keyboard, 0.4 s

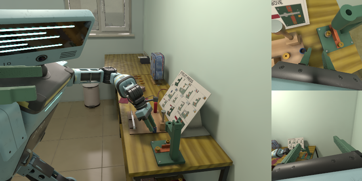R -177 113 302, 93 7 36, 36 -2 -93, 110. L 92 577 849, 46 86 -20, -36 -2 -93, 36. Base. Camera 1431, 0 40 92, 100 -1 0

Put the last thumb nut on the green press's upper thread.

L> a1 f1 w49 e16
